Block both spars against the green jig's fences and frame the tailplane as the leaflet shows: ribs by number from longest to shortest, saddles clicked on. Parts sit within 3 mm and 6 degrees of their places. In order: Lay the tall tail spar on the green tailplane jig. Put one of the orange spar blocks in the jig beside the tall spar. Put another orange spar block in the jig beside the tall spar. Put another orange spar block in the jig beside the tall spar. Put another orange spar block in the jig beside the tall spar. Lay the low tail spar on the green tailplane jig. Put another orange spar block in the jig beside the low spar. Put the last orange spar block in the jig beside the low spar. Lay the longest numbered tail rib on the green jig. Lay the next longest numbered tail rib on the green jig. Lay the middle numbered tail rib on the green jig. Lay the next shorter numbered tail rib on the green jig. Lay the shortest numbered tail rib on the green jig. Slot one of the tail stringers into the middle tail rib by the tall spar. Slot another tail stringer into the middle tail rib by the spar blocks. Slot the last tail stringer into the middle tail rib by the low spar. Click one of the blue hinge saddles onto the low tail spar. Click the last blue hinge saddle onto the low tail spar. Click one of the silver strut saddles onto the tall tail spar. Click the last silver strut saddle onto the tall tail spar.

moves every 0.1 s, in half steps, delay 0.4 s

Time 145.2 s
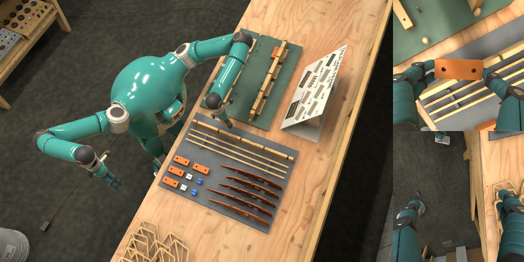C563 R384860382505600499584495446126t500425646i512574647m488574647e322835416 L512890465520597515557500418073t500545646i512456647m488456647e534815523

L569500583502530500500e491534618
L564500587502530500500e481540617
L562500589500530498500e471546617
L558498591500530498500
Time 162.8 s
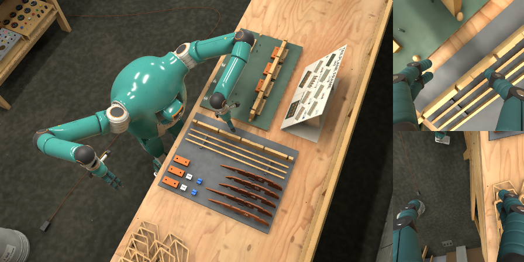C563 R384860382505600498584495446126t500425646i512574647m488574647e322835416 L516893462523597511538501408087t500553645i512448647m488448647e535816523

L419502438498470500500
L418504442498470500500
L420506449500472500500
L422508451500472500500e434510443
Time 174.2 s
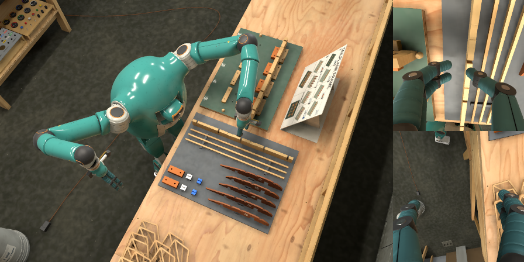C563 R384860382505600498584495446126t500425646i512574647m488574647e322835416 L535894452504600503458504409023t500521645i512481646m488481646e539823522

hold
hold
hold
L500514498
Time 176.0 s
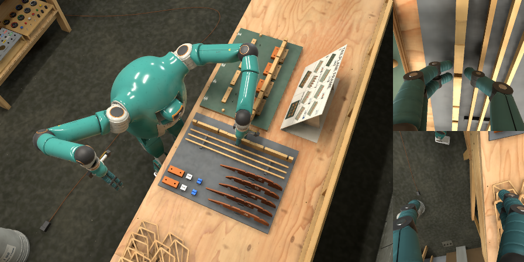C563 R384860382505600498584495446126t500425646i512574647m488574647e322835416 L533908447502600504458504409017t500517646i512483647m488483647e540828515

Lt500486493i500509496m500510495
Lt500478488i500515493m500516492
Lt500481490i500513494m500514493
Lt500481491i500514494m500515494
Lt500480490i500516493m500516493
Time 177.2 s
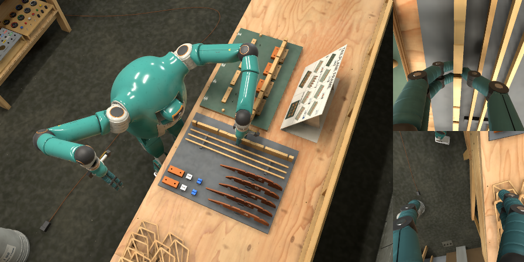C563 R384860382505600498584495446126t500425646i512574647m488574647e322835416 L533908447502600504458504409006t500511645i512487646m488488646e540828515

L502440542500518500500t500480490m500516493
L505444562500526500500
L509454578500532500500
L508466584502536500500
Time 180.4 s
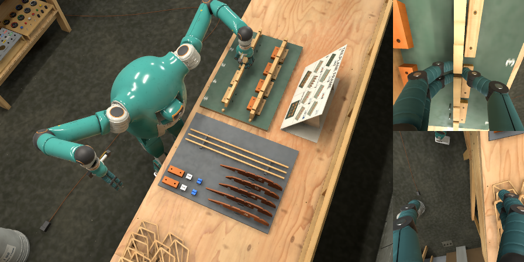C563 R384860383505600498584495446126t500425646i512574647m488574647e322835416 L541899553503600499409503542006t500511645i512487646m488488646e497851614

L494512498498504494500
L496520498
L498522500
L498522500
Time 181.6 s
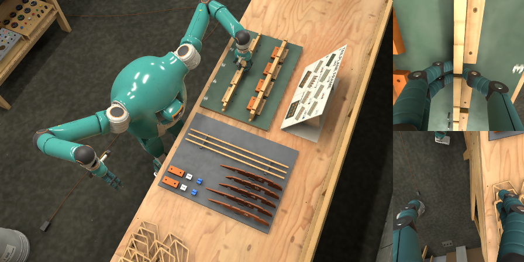C563 R384860382505600498584495446126t500425646i512574647m488574647e322835416 L540906553506600498410506543007t500511645i512487646m488488646e494851615

Lt500502500i500499500m500499500
Lt500502500i500497500m500497500
Lt500503500i500496500m500496500
Lt500509500i500492500m500492500
Lt500517500i500485500m500485500
Lt500523500i500478500m500478500
Lt500526500i500474500m500474500
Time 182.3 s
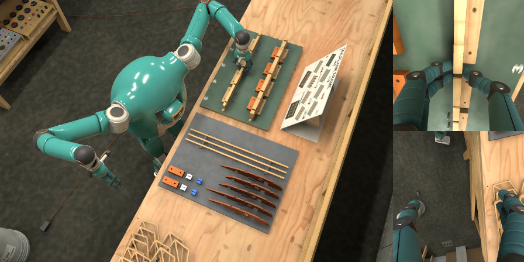C563 R384860382505600498584495446126t500425646i512574647m488574647e322835416 L540906553506600498410506543012t500514645i512485646m488485646e494851615

Lt500521500i500479500m500479500
hold
hold
hold
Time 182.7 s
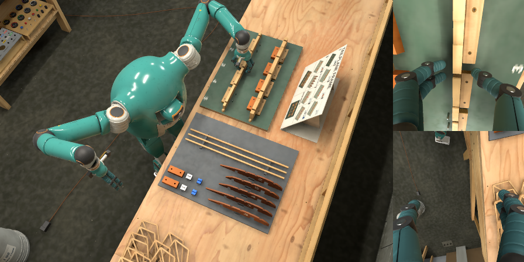C563 R384860382505600498584495446126t500425646i512574647m488574647e322835416 L540906553506600498410506543049t500534646i512467647m488467647e494851615

hold
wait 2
L500488500
L500470500e504508500
L496462490500496500500
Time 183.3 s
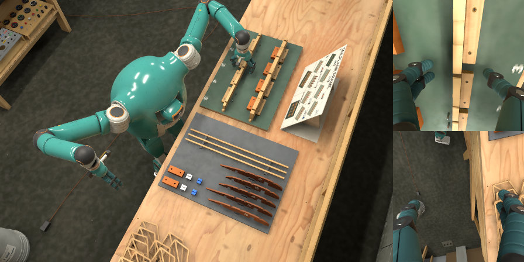C563 R384860382505600498584495446126t500425646i512574647m488574647e322835416 L540906553506600498410506543083t500550646i512450647m488451647e494851615

L493462470500486500500
L488470449502474500500
L485482437504466500500
L483490429504464500500
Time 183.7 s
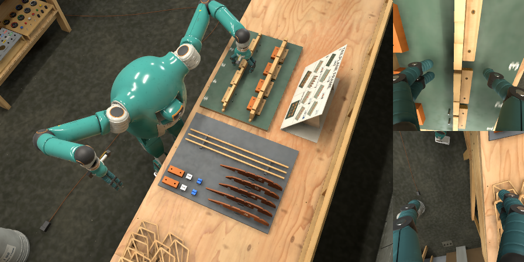C563 R384860382505600498584495446126t500425646i512574647m488574647e322835416 L540902553506600498410506543083t500551646i512450647m488451647e494852615

L483496427502462500500
L481498429502462500500
L481498431502462500500
L481500429502462502500
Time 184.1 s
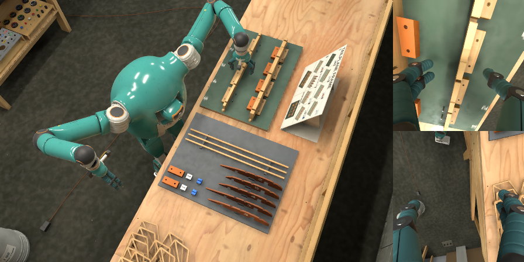C563 R384860382505600498584495446126t500425646i512574647m488574647e322835416 L537896542506600501403506524083t500551646i512450647m488451647e504847610

L481500429502462502500
L479500431502462502500
L479500431502460502500
L477500431502460502500e543476422
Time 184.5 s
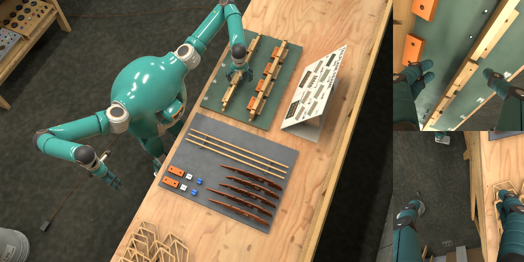C563 R384860383505600498584495446126t500425646i512574647m488574647e322835416 L533895526506600505400506496083t500551646i512450647m488451647e519840599

L477500433502462502500e535476421
L477498433502462502500e529476425
L475500435502462502500
L473500435500462502500
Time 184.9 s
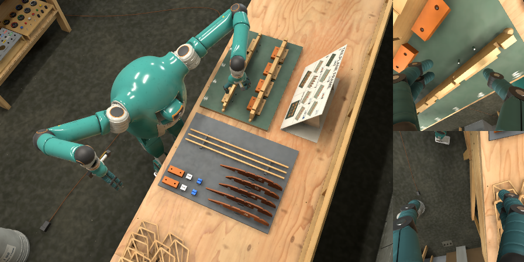C563 R384860383505600498584495446126t500425646i512574647m488574647e322835416 L529896511502600509406505467083t500551646i512450647m488451647e532835582

L473502437500462502500
L473500437500462502500
L471498439502462504500
L469498439502462504500e503486434
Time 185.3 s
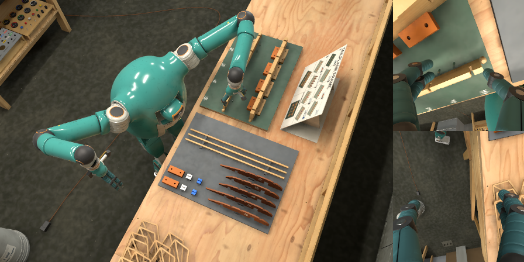C563 R384860382505600498584495446126t500425646i512574647m488574647e321835416 L525895498499599511417505445083t500551646i512450647m488451647e539829564

L467500439500462504500e499486438
L464500440500464502500e497488440
L464500442500464502500e494490442
L462500442500462504500e492490446
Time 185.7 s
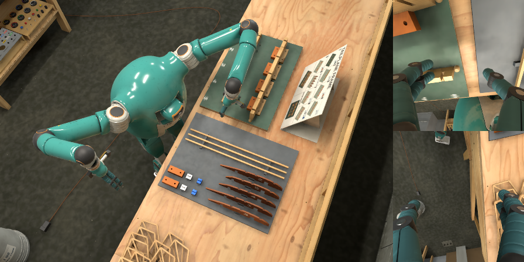C563 R384860382505600498584495446126t500425646i512574647m488574647e322835416 L517895482493599511439504421083t500551646i512450647m488451647e542827549

L462500444500462504500
L460498444498462504500
L458500444498462504500
L458500446500462504500
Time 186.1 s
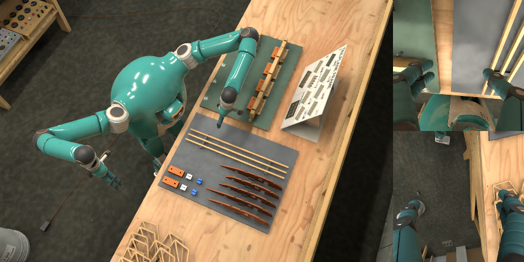C563 R384860382505600498584495446126t500425646i512574647m488574647e322835416 L510895469488599509463504407083t500551646i512450647m488451647e541824535

L456500448500462504500
L454500448498462502500
L454500448498462502500e474484455
L454500448498462504500e470482455
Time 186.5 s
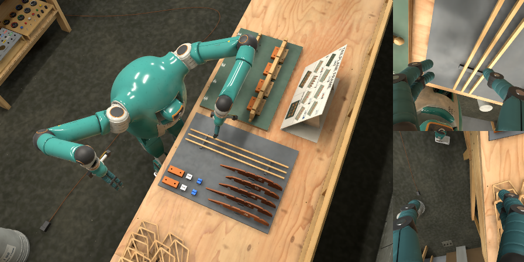C563 R384860383505600498584495446126t500425646i512574647m488574647e322835416 L501895457484599504491503400083t500551646i512450647m488451647e539823523

L452500450498462504500
L450502452498462504500
L450500452496464502500
L448502452496464502500
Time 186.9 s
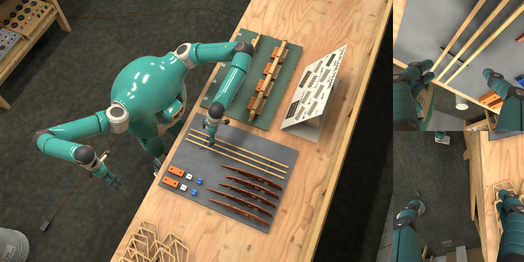C563 R384860382505600498584495446126t500425646i512574647m488574647e322835416 L492895446482598499517503401083t500551646i512450647m488451647e534821512

L446502452498462502500
L446504452498462502500
L446506454496462502500
L446510456496462502500
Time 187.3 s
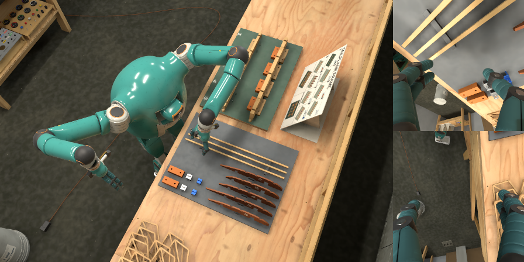C563 R384860382505600498584495446126t500425646i512574647m488574647e322835416 L482895435481598492544502410083t500551646i512450647m488451647e527817502

L446510456496462502500
L448514456496464502500
L452518460496468502500
L459522466498472502500
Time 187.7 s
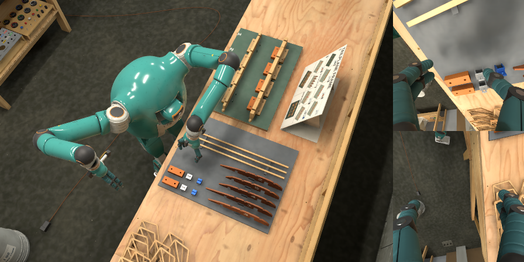C563 R384860382505600498584495446126t500425646i512574647m488574647e322835416 L469896423483597485570501429083t500551646i512450647m488451647e517814492

L467528475498478502500
L477528483498484500500
L490526492
L496518496498498500500
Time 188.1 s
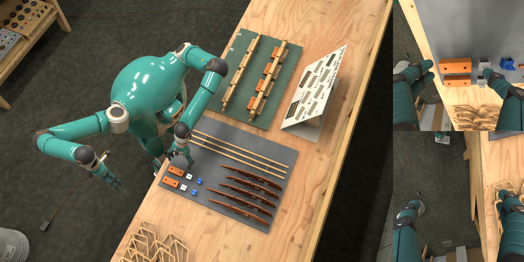C563 R384860382505600498584495446126t500425646i512574647m488574647e322835416 L458900413487597478586500449083t500551646i512450647m488451647e504812483

L500510500
hold
hold
hold
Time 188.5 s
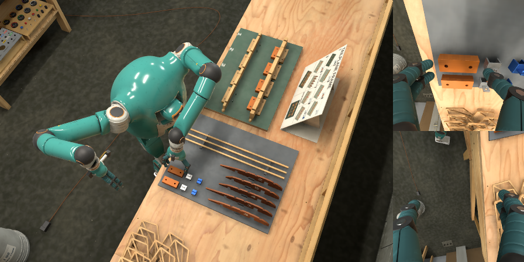C563 R384860382505600498584495446126t500425646i512574647m488574647e322835416 L454906410489597477591500458083t500551646i512450647m488451647e497814478

L496514500502500500500
L494526500
L496528500
L498520500
L498512500
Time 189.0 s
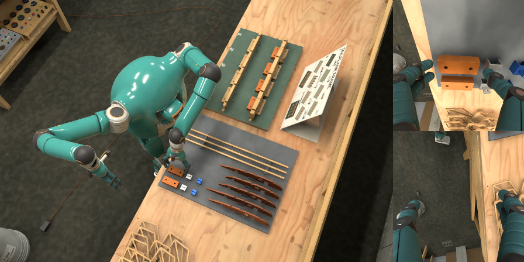C563 R384860382505600498584495446126t500425646i512574647m488574647e322835416 L454906410489596476591500458083t500551646i512450647m488451647e497814478

hold
hold
hold
Lt500494500i500505500m500505500
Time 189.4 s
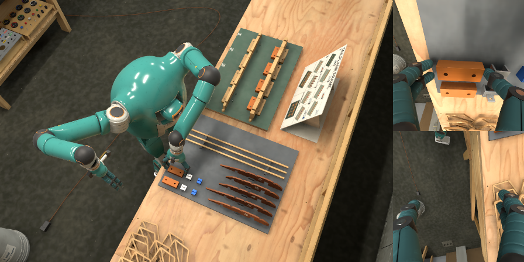C563 R384860382505600498584495446126t500425646i512574647m488574647e322835416 L453911410489597477591500458083t500551646i512450647m488451647e496816476

hold
Li500505500
Lt500502500i500501500m500501500
Lt500491500i500508500m500508500
Lt500479498i500517499m500517499
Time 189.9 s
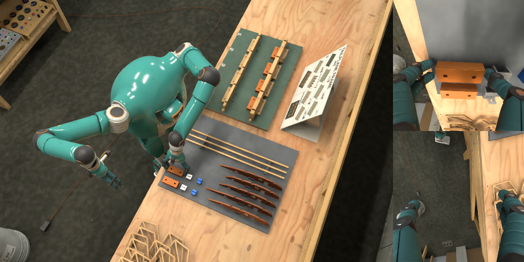C563 R384860382505600498584495446126t500425646i512574647m488574647e322835416 L453912410489597477591500458081t500550646i512451647m488451647e496817475

Lt500470494i500522497m500523497
Lt500472495
Li500522497
Lt500477497i500519498m500519498
Lt500480497i500517498m500517498
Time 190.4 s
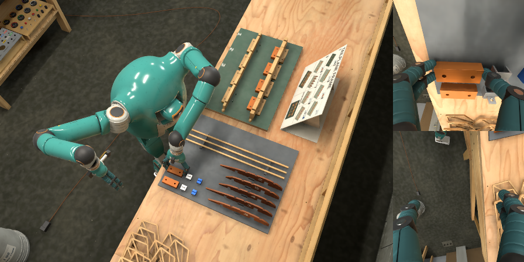C563 R384860382505600498584495446126t500425646i512574647m488574647e322835416 L453912410489597477591500458073t500546646i512456647m488456647e496817475

Lt500482498i500515499m500516499
L500496500t500483498m500515499
L500488500i500514499m500514499
L504472504t500484499
L508458510500502500500i500513499
L519450525500508500500
L538450546500514500500t500482498i500514499
L553454562500516500500e559466567
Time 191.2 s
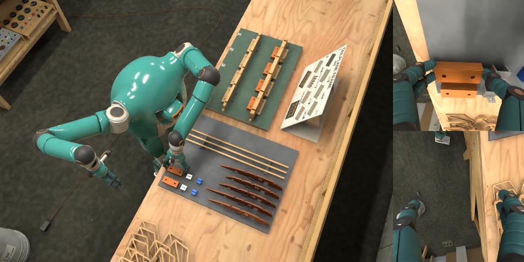C563 R384860382505600498584495446126t500425646i512574647m488574647e322835416 L453911410489597477591500458072t500545645i512456647m488456647e496816476

L561466573500520500500e567476573
L565476577502522500500e571488575
L567484579502522500500
L567490579502522500500
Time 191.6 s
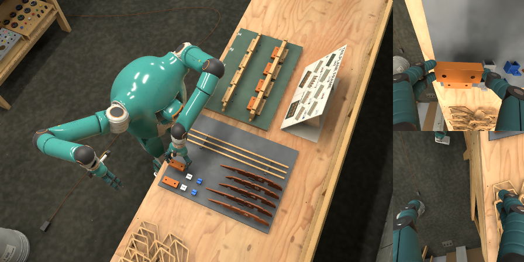C563 R384860382505600498584495446126t500425646i512574647m488574647e322835416 L457901416488597477588500453073t500546646i512456647m488456647e502811483

L569496583502522500500
L569496583500522500500
L568498585500522500500
L568500587502524500500
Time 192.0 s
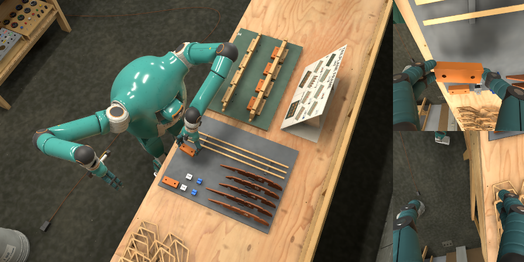C563 R384860383505600498584495446126t500425646i512574647m488574647e321835416 L469895430485597479581500442073t500546646i512456647m488456647e517807501

L568500587502524498500e536526606
L566500587502524498500e527528609
L566500587502524500500e519534609
L566500587502524500500e511538611
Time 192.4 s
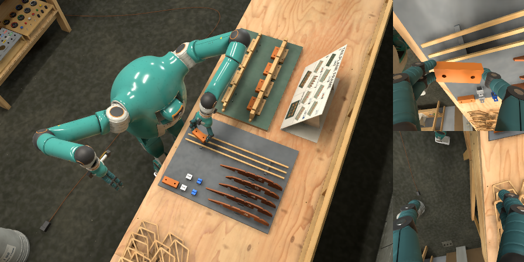C563 R384860382505600498584495446126t500425646i512574647m488574647e321835416 L486894451481596482569500427073t500546646i512456647m488456647e531811522

L566500589500522498500e499540608
L562502591502522500500e492540604
L562498591502524500500e482536601
L564500591502524498500
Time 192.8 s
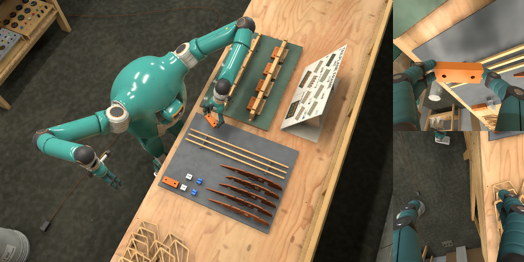C563 R384860382505600499584495446126t500425646i512574647m488574647e321835416 L500894471478596486554500416073t500546646i512456647m488456647e538818546

L562502591502524498500
L562500591502524500500
L560498591500524500500
L560500593500524498500
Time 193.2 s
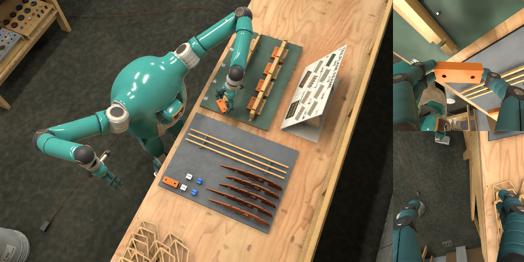C563 R384860383505600498584495446126t500425646i512574647m488574647e321835416 L514894491475596490539500408073t500546646i512456647m488456647e536827570

L560500595502524498500
L558500595502522498500e466532545
L558498593502522498500e468532539
L558498595502524498500
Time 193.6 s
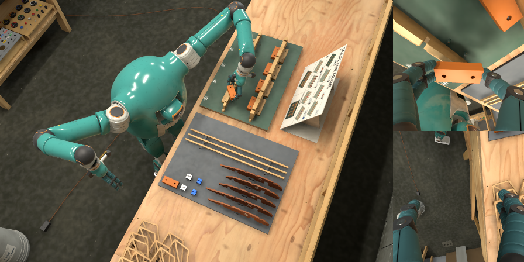C563 R384860382505600498584495446126t500425646i512574647m488574647e321835416 L526894511474596494521500402073t500546646i512456647m488456647e528836588

L558500597502524500500
L556500594500524500500
L556500594502524498500
L554500594502522498500e480488511
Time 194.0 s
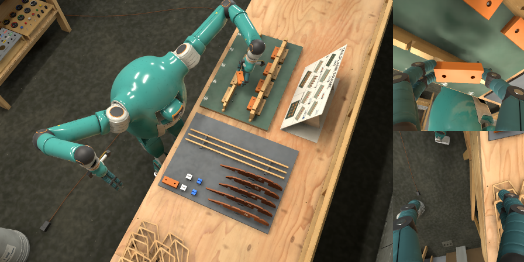C563 R384860382505600498584495446126t500425646i512574647m488574647e321835416 L537894530474596498506499400073t500546646i512456647m488456647e520843599

L552502590502522498500e482474507
L550504586502522498500e488472501
L548506584500522498500
L545510580500520500500
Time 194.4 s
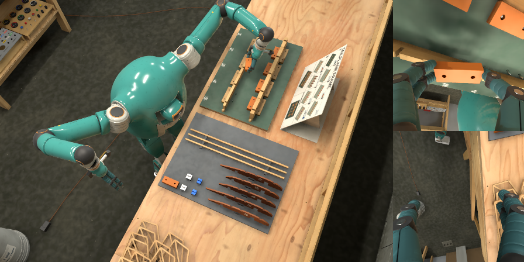C563 R384860383505600498584495446126t500425646i512574647m488574647e322835416 L549895551473596502488499401073t500546646i512456647m488456647e514847605

L541514576502518498500
L535520564502516498500
L528526551502514498500
L519528533502510498500
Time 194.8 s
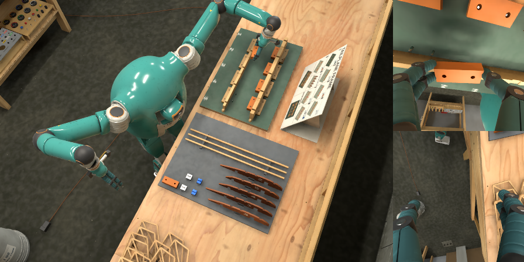C563 R384860382505600498584495446126t500425646i512574647m488574647e322835416 L559895571474596507472500404073t500546646i512456647m488456647e511842606

L509526516
L504518504
L500508500500500500500
hold
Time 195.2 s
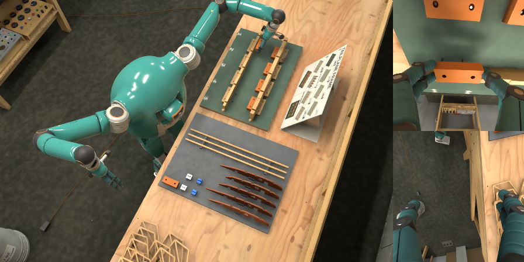C563 R384860383505600498584495446126t500425646i512574647m488574647e322835416 L568900588476596511459500409073t500546646i512456647m488456647e511841605

hold
hold
L494502502
L486506503500502498500
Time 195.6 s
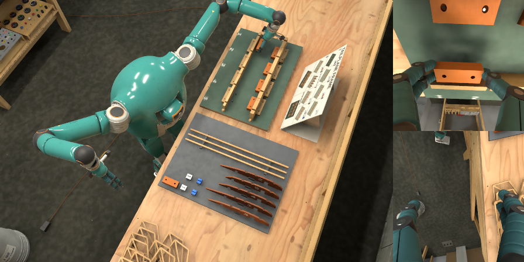C563 R384860382505600498584495446126t500425646i512574647m488574647e322835416 L569904590476596511457500410073t500546646i512456647m488456647e512841605

L486510505
L490512504e492508508
L496516502
L500518500
L500518500
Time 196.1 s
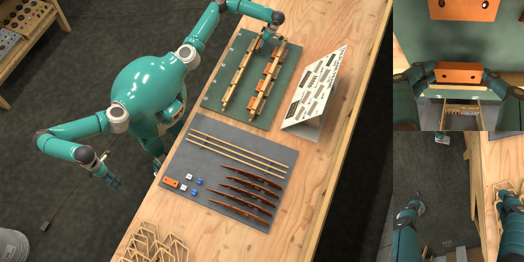C563 R384860382505600498584495446126t500425646i512574647m488574647e322835416 L568904591477597512457501410073t500546646i512456647m488456647e510841606

L500516500
L500510500
hold
hold
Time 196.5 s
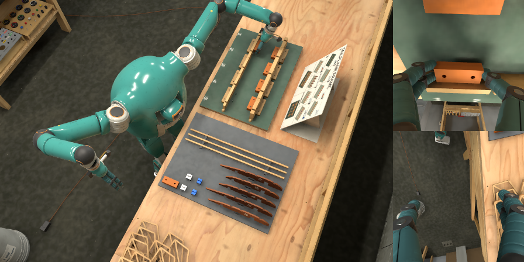C563 R384860382505600498584495446126t500425646i512574647m488574647e322835416 L566908591477597512457501410073t500546646i512456647m488456647e509842606

Lt500491500i500507500m500507500
L500500498t500500501i500500501m500500501
Lt500502500i500498500m500499500
L500498498t500502500i500498500m500498500
L500488500t500503500i500497500m500497500
L498474500t500503500i500497500m500497500
L496458494
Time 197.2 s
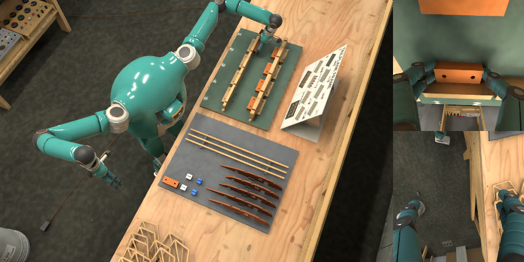C563 R384860382505600498584495446126t500425646i512574647m488574647e322835416 L566910591477597512457501410074t500546646i512455647m488455647e510842606

L493446486500496500500
L483440467500490500500
L474440447500486502500e496484498
L465450428500482502500e498476494
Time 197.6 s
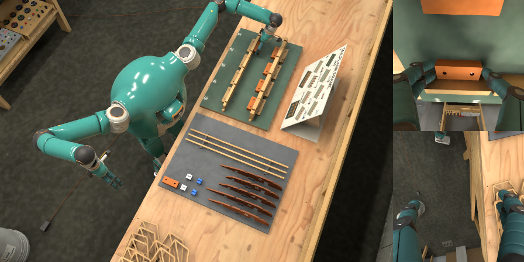C563 R384860383505600498584495446126t500425646i512574647m488574647e322835416 L566908591477597512456501410079t500549646i512452647m488453647e509842606

L459464420500478502500e498474492
L458474414498478502500
L458480412498476502500
L456486410500476500500
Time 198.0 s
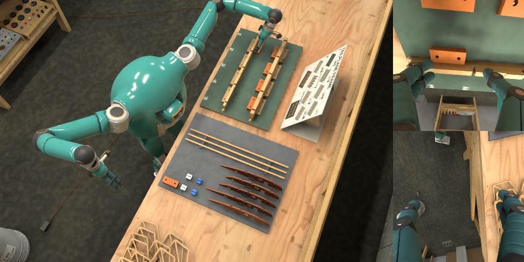C563 R384860383505600498584495446126t500425646i512574647m488574647e321835416 L563894584477597510462501407082t500551646i512451647m488451647e508840607

L452492408500474500500
L450494406498474502500
L450496406498474502500
L450498406498474502500
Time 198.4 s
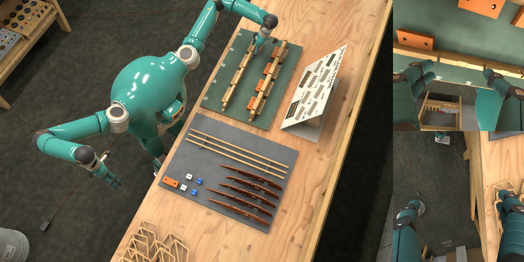C563 R384860382505600498584495446126t500425646i512574647m488574647e322835416 L554888565475597506479501402083t500551646i512451647m488451647e508836605

L448500408498474502500
L446500408498474500500
L446500408500472500500
L444500408500472502500
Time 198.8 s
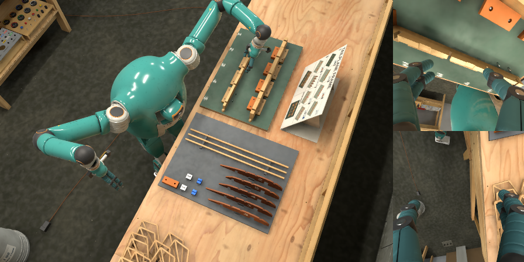C563 R384860382505600498584495446126t500425646i512574647m488574647e322835416 L543886544475597502497501400083t500551646i512451647m488451647e513836602

L444500410498474502500
L444500410498474500500
L442498409498474500500
L440498411498474502500e547498428
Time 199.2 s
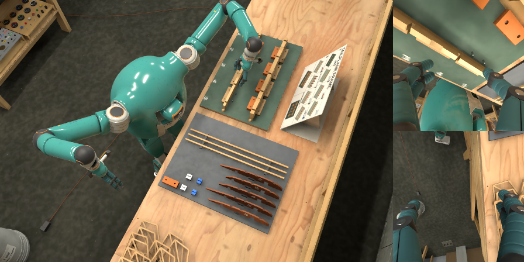C563 R384860383505600498584495446126t500425646i512574647m488574647e322835416 L532886524475597497517501401083t500551646i512451647m488451647e521835595

L438500411498472502500e544492418
L438500411500472502500e542490408
L438498413500474502500
L436500415498474500500
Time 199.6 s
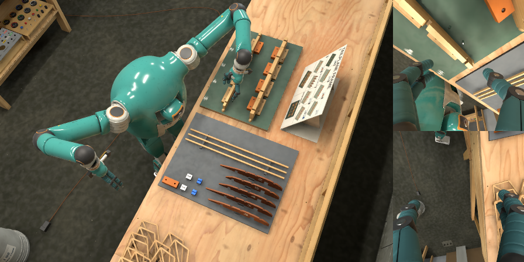C563 R384860383505600498584495446126t500425646i512574647m488574647e322835416 L520886504477597492536500407083t500551646i512451647m488451647e533836582

L434500415498472500500
L434500415498472502500
L434500415500474502500e497476388
L433500417500474500500
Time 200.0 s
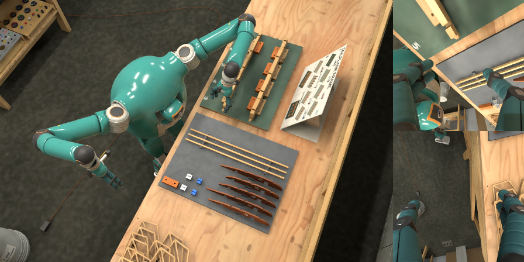C563 R384860383505600498584495446126t500425646i512574647m488574647e321835416 L508886486478597487551501414083t500551646i512451647m488451647e542834562

L431498417498474500500
L431498419498474500500
L433500421498474500500
L437500427498476502500
